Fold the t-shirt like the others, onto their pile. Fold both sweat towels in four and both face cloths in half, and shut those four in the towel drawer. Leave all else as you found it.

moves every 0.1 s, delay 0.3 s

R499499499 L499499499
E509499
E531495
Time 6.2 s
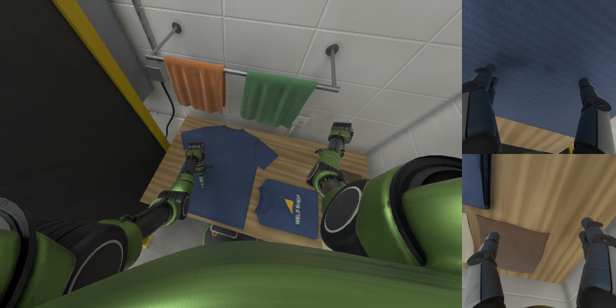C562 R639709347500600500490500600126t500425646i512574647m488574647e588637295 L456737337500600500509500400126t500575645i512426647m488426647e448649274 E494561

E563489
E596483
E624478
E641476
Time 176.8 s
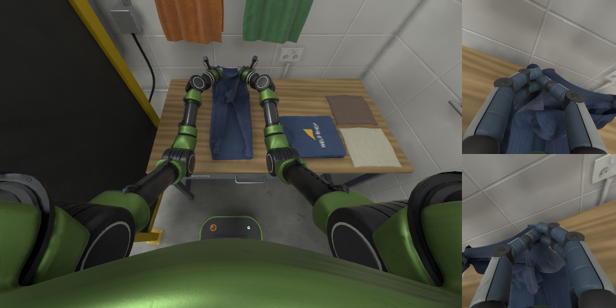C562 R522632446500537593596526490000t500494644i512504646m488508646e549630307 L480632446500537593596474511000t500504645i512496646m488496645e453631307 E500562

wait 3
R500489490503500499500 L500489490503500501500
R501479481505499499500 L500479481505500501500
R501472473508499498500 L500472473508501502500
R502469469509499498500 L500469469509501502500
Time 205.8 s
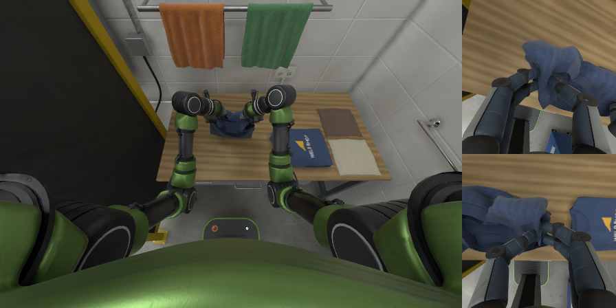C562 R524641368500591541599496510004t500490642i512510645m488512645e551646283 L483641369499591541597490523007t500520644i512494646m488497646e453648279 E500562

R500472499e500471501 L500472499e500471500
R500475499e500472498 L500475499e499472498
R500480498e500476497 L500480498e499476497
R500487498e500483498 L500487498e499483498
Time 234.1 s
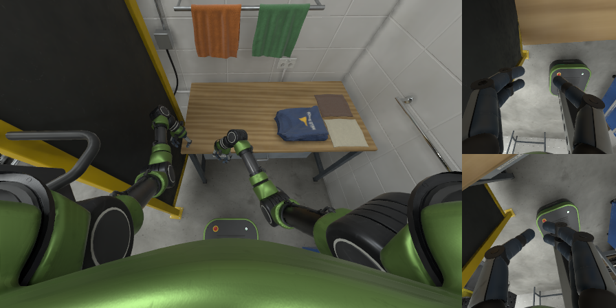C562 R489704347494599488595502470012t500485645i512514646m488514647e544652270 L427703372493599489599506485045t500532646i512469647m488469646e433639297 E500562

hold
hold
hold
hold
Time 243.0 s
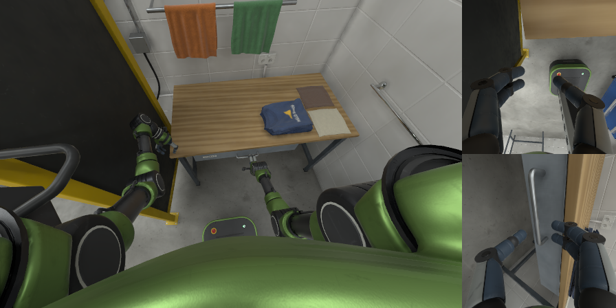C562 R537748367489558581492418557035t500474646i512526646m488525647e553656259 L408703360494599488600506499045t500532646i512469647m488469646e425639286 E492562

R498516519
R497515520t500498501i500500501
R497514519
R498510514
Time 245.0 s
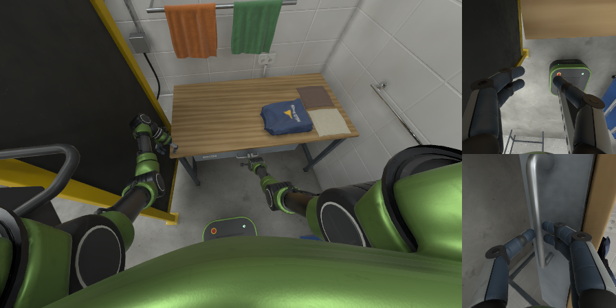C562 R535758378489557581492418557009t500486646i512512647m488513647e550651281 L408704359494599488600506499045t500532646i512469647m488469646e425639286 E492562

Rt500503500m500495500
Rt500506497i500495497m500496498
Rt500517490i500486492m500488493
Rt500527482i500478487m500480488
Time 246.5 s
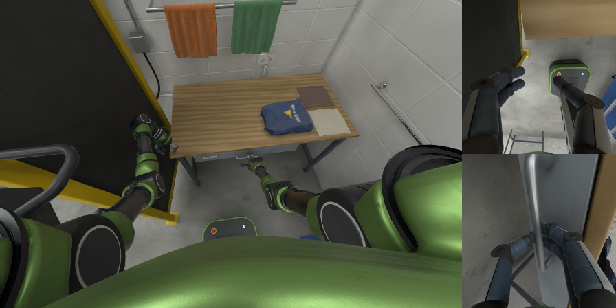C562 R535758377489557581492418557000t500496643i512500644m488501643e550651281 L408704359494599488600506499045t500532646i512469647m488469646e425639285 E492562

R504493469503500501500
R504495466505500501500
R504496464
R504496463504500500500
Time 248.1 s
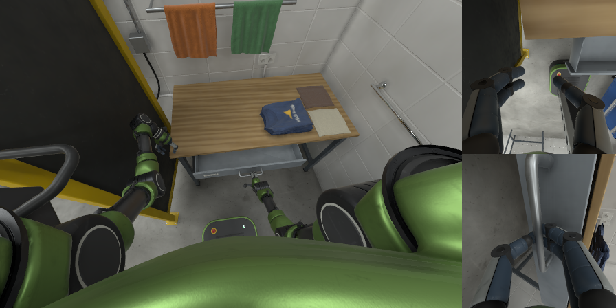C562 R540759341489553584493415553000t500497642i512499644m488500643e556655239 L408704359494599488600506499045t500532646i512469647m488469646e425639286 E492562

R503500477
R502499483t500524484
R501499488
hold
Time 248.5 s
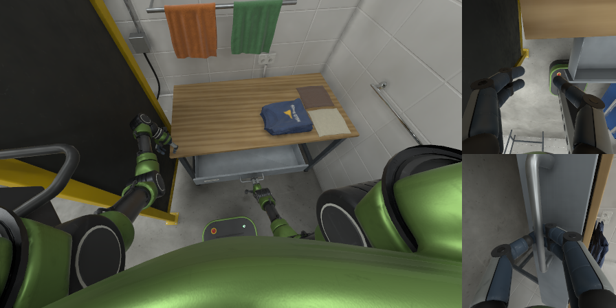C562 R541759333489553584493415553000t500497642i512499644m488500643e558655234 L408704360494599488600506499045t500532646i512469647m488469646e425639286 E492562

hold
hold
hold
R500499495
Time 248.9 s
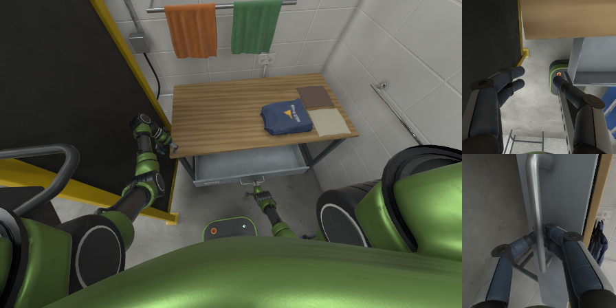C562 R541759329489553584493415552000t500497642i512499644m488500643e558654231 L408704360494599488600506499045t500532646i512469647m488469646e425639286 E492562

R501499492499500500500
R501499490
R502499489
R502499488499500500500
R502499489
R502499488
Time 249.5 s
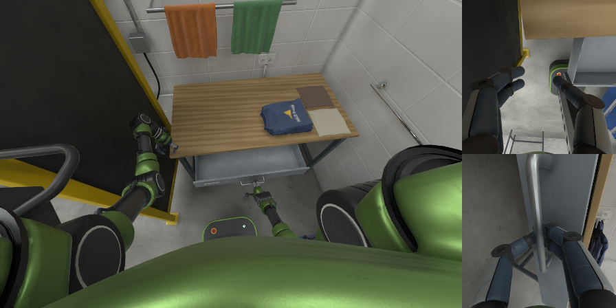C562 R541759328489553584493415553000t500497642i512499644m488500643e559654229 L408704360494599488600506499045t500532646i512469647m488469646e425639286 E492562

R502499488499500500500
R502499488
R502499488
R502499488499500500500
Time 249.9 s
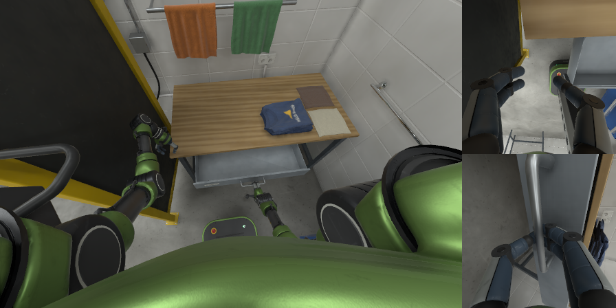C562 R542759326489554584493416553000t500497642i512499644m488500643e559653228 L408704360494599488600506499045t500532646i512469647m488469646e425639286 E492562

R502499489
R502499489
R502499488499501500500
R502499488
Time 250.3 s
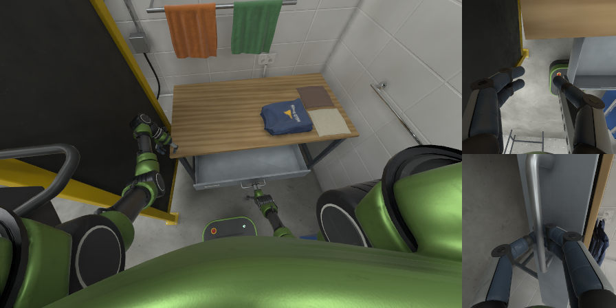C562 R542759323489554583493416554000t500497642i512499644m488500643e560653226 L408704360494599488600506499045t500532646i512469647m488469646e425639286 E492562

R502499488498500500500
R502499488
R502499488
R502499488
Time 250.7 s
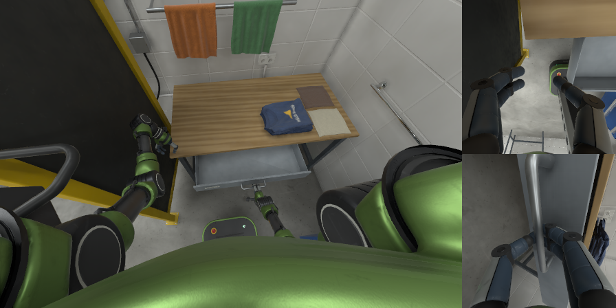C562 R543759321489555583493416554000t500497642i512499644m488500643e560652224 L408704360494599488600506499045t500532646i512469647m488469646e425639286 E492562

R502499488
R503499488
R503499488499500500500
R503499489
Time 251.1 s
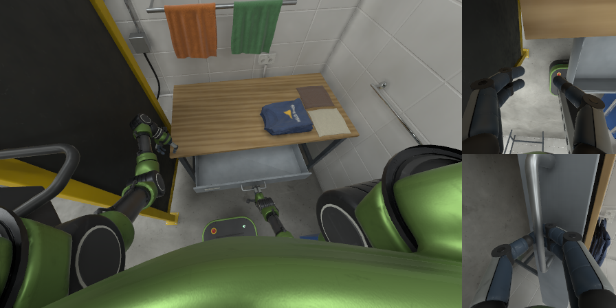C562 R543759318489556582493417555000t500497642i512499644m488500643e561652222 L408704360494599488600506499045t500532646i512469647m488469646e425639286 E492562

R502499489
R502499489499501500500
R503499488
R503499488
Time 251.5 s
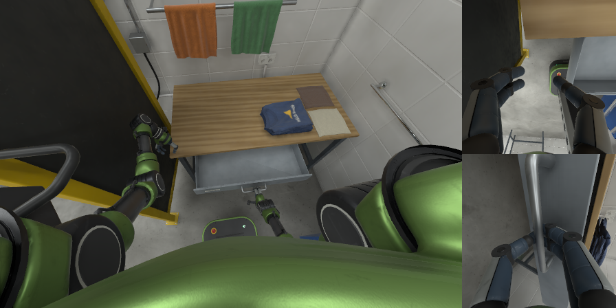C562 R543759316489556582493417556000t500497642i512499644m488500643e561651221 L408704360494599488600506499045t500532646i512469647m488469646e425639286 E492562

R503499488499500500500
R502499488
R502499488
R503499488499500500500
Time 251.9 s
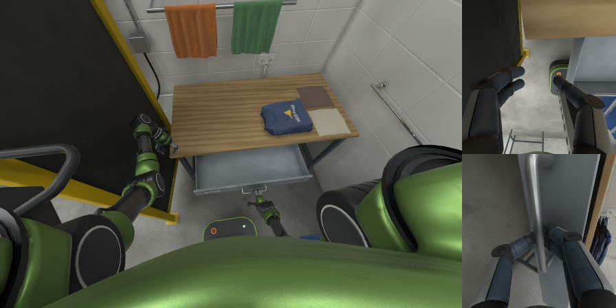C562 R544759314490556582493417556000t500498642i512499644m488500643e562651219 L408704360494599488600506499045t500532646i512469647m488469646e425639286 E492562

R503499488
R503499488498500499500
R503499488
R503499488
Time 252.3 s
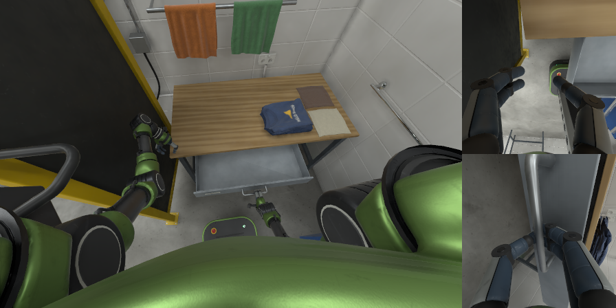C562 R544759311489557582493418556000t500498642i512499644m488500643e562650218 L408704360494599488600506499045t500532646i512469647m488469646e425639286 E492562

R503499488499500500500
R503499488
R502499488
R503499489499500500500
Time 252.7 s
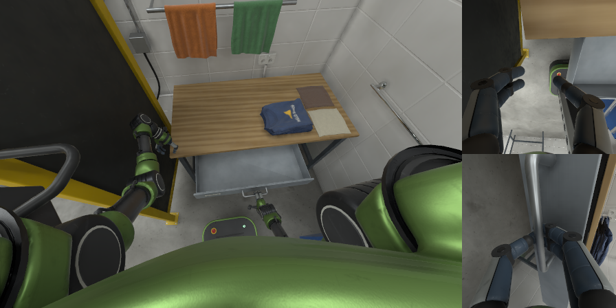C562 R545759308490558581492419558000t500498642i512499644m488500643e563649216 L408704360494599488600506499045t500532646i512469647m488469646e425639286 E492562

R503498488
R503498488
R503499488499500500500
R502499488
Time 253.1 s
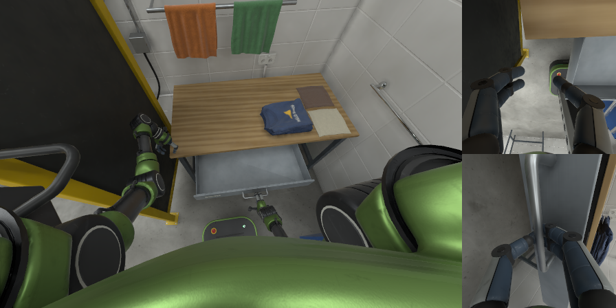C562 R545759306490558581492419558000t500498642i512499644m488500643e563649215 L408704360494599488600506499045t500532646i512469647m488469646e425639287 E492562

R502499489499500500500
R503499488
R503498488499500500500
R503498488
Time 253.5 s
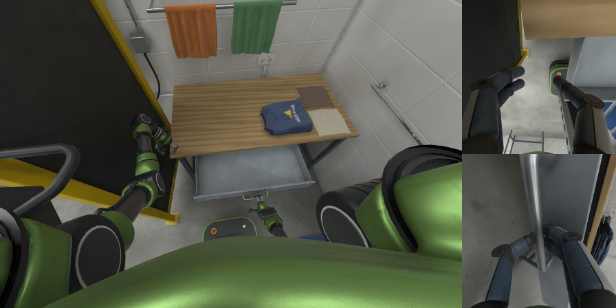C562 R545759304490559580492419558000t500498642i512499644m488500643e564648213 L408704360494599488600506499045t500532646i512469647m488469646e425639287 E492562

R503499488498500500500
R503499488
R502499488
R502498488
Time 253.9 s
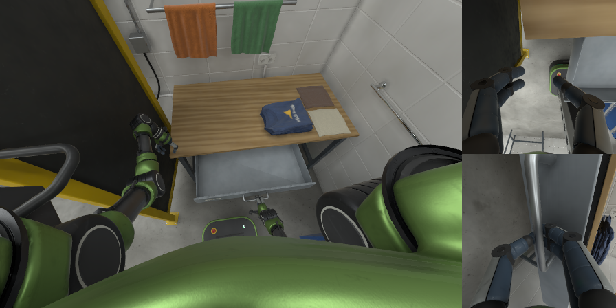C562 R546759301490559580492420559000t500498642i512499644m488500643e565647212 L408704360494599488600506499045t500532646i512469647m488469646e425639286 E492562

R502498488
R503498488499500500500
R503498488
R503499489
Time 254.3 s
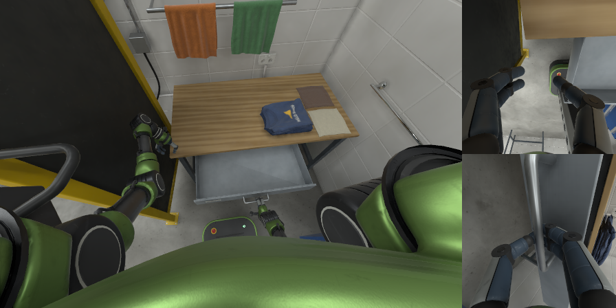C562 R546759299490560579492420560000t500498642i512499644m488500643e566646210 L408704360494599488600506499045t500532646i512469647m488469646e425639287 E492562

R502499491
hold
hold
hold
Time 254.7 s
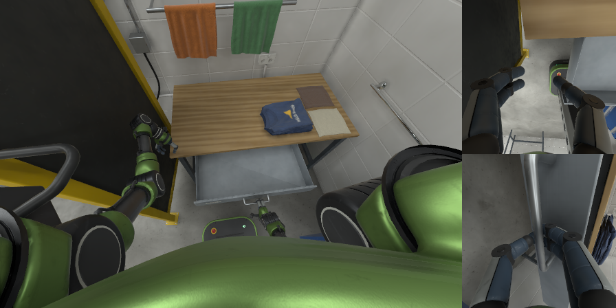C562 R547759296490561579492421560000t500498642i512499644m488500643e566645209 L408704360494599488600506499045t500532646i512469647m488469646e425639287 E492562

hold
hold
B498500500
B496500500
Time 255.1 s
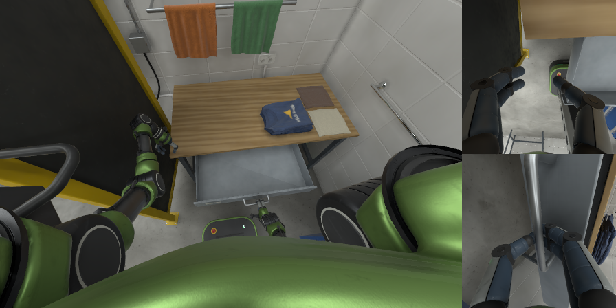C562 R547759296490561579492421560000t500498642i512499644m488500643e567645209 L408704360494599488600506499045t500532646i512469647m488469646e425639287 E492562

B495500500
B494500500
B492500500
B491500500
B491501500
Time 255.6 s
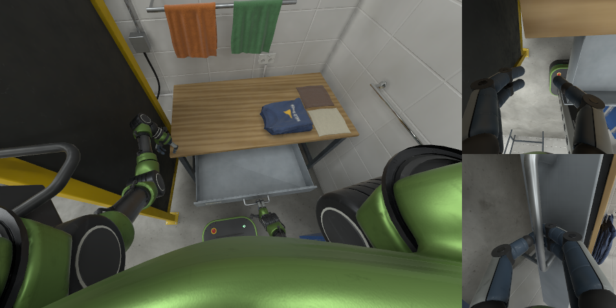C562 R547759296490561579492421560000t500498642i512499644m488500643e567645208 L408704360494599488600506499045t500532646i512469647m488469646e425639286 E492562

B490501500
B489500500
B490500500
R501499496500500500500m500483490 B504500500
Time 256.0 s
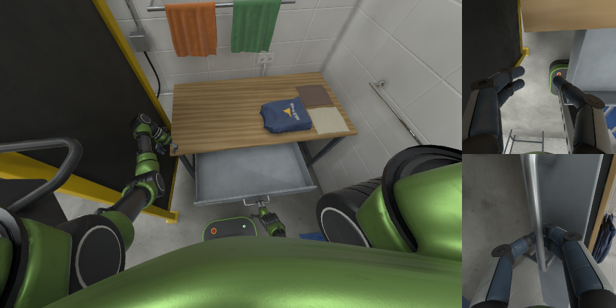C562 R547759296490561579492420560000t500498642i512499644m488500643e566645208 L408703360494599488600506499045t500532646i512469647m488469646e425639286 E492562

Ri500481488
hold
hold
hold
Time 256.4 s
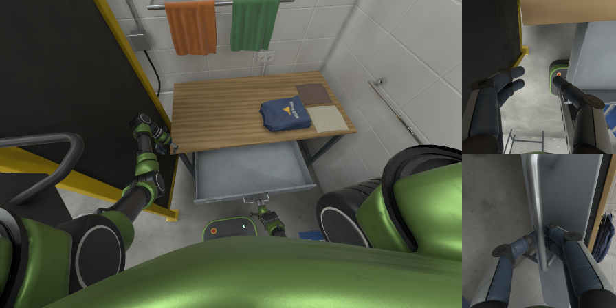C562 R546759299489560579493420560000t500498642i512500644m488501644e565646212 L408703361494599488600506499045t500532646i512469647m488469646e424639289 E492562

hold
hold
Rm500485490
Rt500522484i500483489
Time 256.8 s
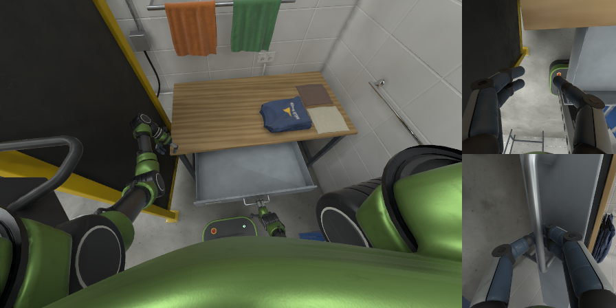C562 R547759296489560579492420560000t500498642i512499644m488500643e566646208 L408704359494599487600506499045t500532646i512469647m488469646e425639286 E492562

Rm500486491
R500500499i500484489
Rt500521484i500484490
Rt500520484i500485490m500487491
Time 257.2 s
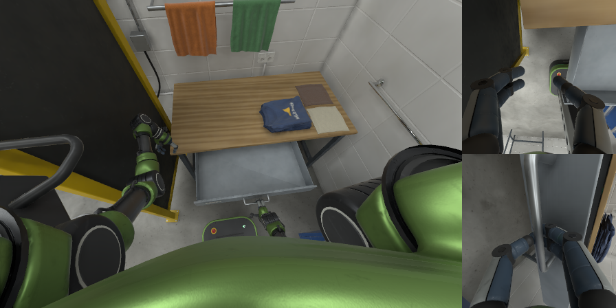C562 R546759297489560579492420560000t500498642i512499644m488500643e566646209 L408704360494599488600506499045t500532646i512469647m488469646e425639287 E492562

R500499499
Rt500519485m500488492
Rt500516488i500489493m500491494
R500498498t500499497i500505500m500506501
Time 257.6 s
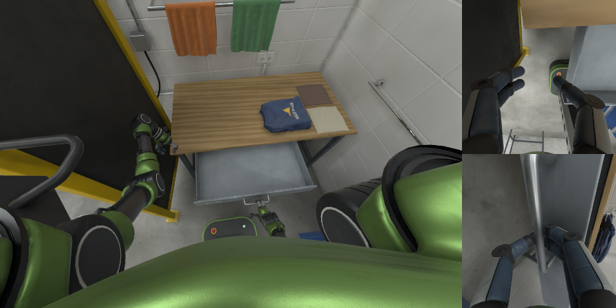C562 R546759297489560579492420560000t500499641i512499643m488500643e566646210 L408703360494599488600506499045t500532646i512469647m488469646e425639287 E492562

R501497497t500477503i500525504m500525505
Rt500467505i500528505m500528506
R501497497t500471505i500528505m500527505
R500498498t500484502i500517502m500515501
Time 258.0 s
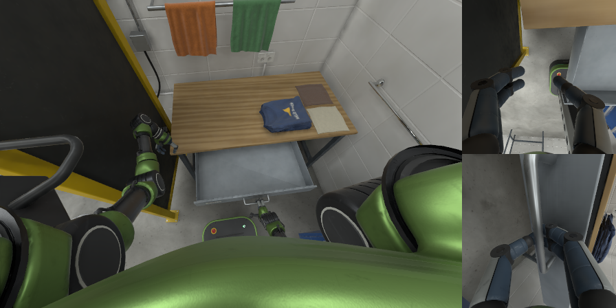C562 R546759297489560579492420560000t500498640i512500643m488502642e566646210 L408704360494599488600506499045t500532646i512469647m488469646e425639287 E492562

R500498498t500496501m500506500
Ri500503499m500502499
Rt500501500
Rt500502500i500501499m500500499
